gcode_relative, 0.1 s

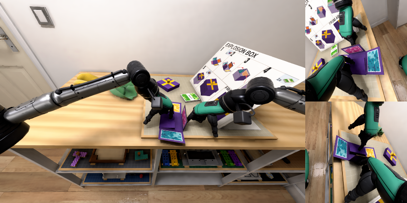R 430 -249 34, -11 -10 -99, 71 69 -15, 72, tips 15 -12 123, 15 106 124, 6 44 74, -10 40 67, -21 39 60. L 480 -90 45, -3 14 -99, -24 96 14, 71, tips 15 12 123, 15 -104 124, 6 -44 74, -10 -40 66, -21 -39 60. Base. Camera 213 -12 375, 75 -13 -65, -14 -99 4

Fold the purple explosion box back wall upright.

T2 G91 G1 X0.0 Y0.0 Z0.0 A0.0 B0.0 C0.0 S68.0
T2 M100 (index) 0.1 1.5 0.3
